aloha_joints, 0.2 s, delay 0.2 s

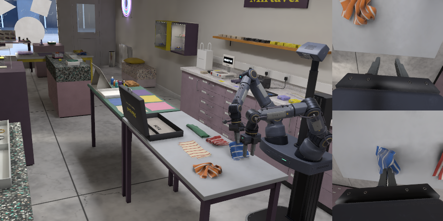R joints 17 25 28 112 -22 48 23, 413 -144 947, 0 27 -96, 0 -96 -27, 3. L joints -1 45 18 63 -32 81 -69, 587 170 1022, 0 0 -100, -100 0 0, 42. Torso joints 518. Base. Camera 1730 1428 1774, -42 -86 -30, -90 43 4
[-0.014, 0.778, 0.306, 1.096, -0.561, 1.412, -1.200, 0.38, 0.304, 0.443, 0.480, 1.959, -0.375, 0.833, 0.394, 0.03, 0.518, 0.000, 0.000, 0.000]

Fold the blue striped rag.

[-0.015, 0.778, 0.306, 1.096, -0.561, 1.412, -1.200, 0.38, 0.644, 0.512, 0.582, 1.956, -0.235, 0.775, 0.044, 0.02, 0.518, 0.000, 0.000, 0.000]
